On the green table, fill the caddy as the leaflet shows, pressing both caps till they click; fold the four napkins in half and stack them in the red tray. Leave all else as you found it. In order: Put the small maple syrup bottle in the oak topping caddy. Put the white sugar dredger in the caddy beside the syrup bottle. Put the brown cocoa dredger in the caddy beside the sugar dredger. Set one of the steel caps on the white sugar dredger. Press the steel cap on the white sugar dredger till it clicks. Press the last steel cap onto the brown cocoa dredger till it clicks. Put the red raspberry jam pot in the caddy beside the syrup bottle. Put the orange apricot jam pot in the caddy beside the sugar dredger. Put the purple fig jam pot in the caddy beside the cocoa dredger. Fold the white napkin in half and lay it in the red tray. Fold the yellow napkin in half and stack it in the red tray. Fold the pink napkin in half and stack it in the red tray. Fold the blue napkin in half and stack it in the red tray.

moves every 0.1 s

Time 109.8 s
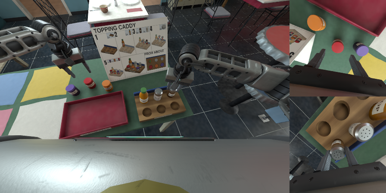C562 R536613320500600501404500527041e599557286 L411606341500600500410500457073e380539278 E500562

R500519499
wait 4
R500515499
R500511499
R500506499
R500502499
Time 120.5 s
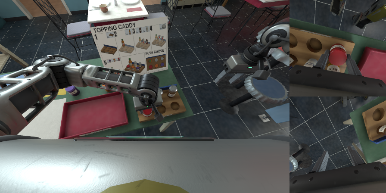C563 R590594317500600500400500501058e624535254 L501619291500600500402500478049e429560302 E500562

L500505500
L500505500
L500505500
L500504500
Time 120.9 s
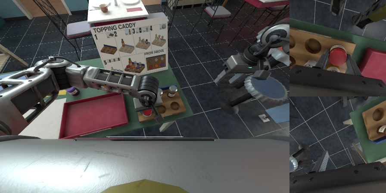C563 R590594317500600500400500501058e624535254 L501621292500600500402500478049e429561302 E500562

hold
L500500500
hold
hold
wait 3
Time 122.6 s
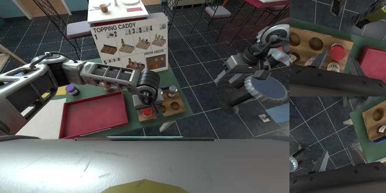C563 R590594317500600500400500501058e624535254 L501615291500600500403500478063e429558303 E500562

L480474501500501500500
L463482502500501500503
L453491502
L450497504
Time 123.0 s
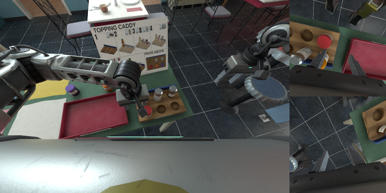C563 R590594317500600500400500501058e624535254 L484607292501600500402501479066e415553302 E500562

L451501511
L454501518500500501503
L458501526
L462501533
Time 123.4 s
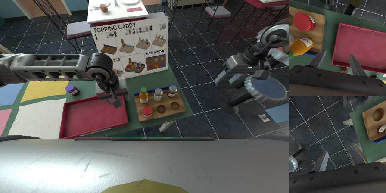C563 R590594317500600500400500501058e624535254 L465607302500600501402500479069e395547292 E500562

L466501538499500500500
L469501541
L470501542500501500500
L470502542501501500503
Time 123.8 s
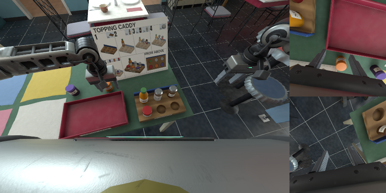C563 R590594317500600500400500501058e624535254 L451608319501600500402500479069e388543286 E500562

L471503542
L472506539
L479516530
L487527519500500501500
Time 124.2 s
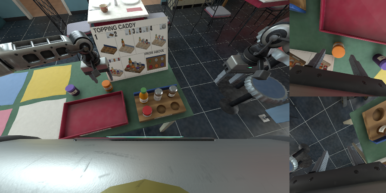C563 R590594317500600500400500501058e624535254 L441613334501600500402501479072e388543286 E500562

L494530509
L498526503
L500520500
L500514499
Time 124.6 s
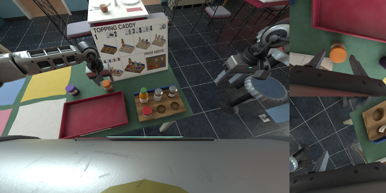C563 R590594317500600500400500501058e624535254 L440623336500600500402500479072e391547287 E500562

L501508499
hold
L500500500
hold
L500499500500500500494
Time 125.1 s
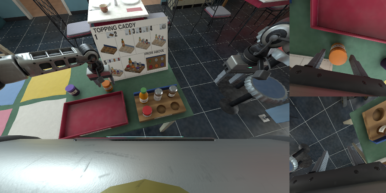C563 R590594317500600500400500501058e624535254 L440624336500600500402500479072e391548287 E500562

hold
L500500500500500500494
hold
L500500500500500500494
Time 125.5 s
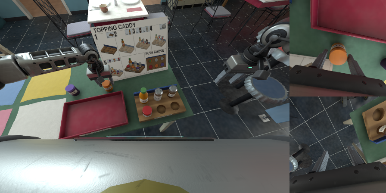C563 R590594317500600500400500501058e624535254 L440624336500600500402500479054e391548287 E500562

hold
L500500500500500500494
hold
L500500500500500500494
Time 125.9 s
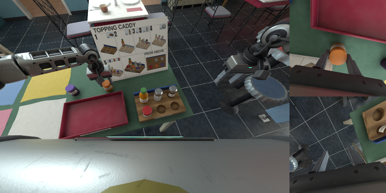C563 R590594317500600500400500501058e624535254 L440624336500600500402500479049e391548287 E500562

hold
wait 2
L500493500
L500485500
L500475501
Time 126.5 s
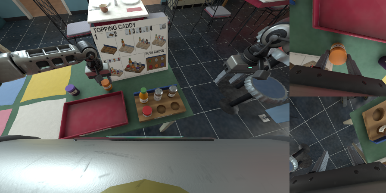C563 R590594317500600500400500501058e624535254 L440620336500600500402500480049e390547287 E500562

L501467499
L504459495
L508457489
L517470478
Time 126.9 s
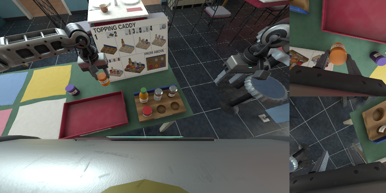C563 R590594317500600500400500501058e624535254 L443603332500600500402500479049e388541286 E500562

L526485467
L530495461
L531499459
L532501459e508504508
